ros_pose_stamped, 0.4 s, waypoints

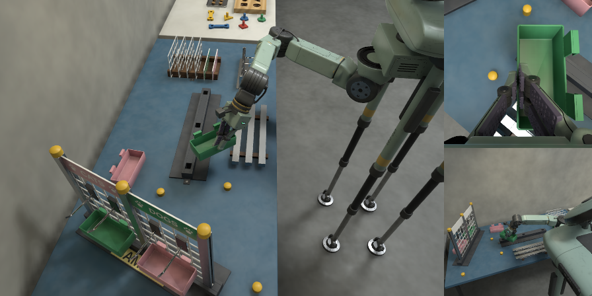R 722 259 154, 39 31 -87, 62 -78 0, 2. Base. Camera 633 956 931, 8 -66 -75, -99 -12 0
pose: {position: {x: 0.7218, y: 0.2588, z: 0.1545}, orientation: {x: -0.913, y: -0.319, z: -0.241, w: 0.085}}
gripper: {position: 0.0021}
base: {forward: 0.0000, left: 0.0000, turn_left: 0.000}

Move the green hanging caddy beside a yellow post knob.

pose: {position: {x: 0.7013, y: 0.2722, z: 0.1545}, orientation: {x: -0.909, y: -0.329, z: -0.239, w: 0.089}}
gripper: {position: 0.0000}
base: {forward: -0.0003, left: 0.0002, turn_left: 0.000}
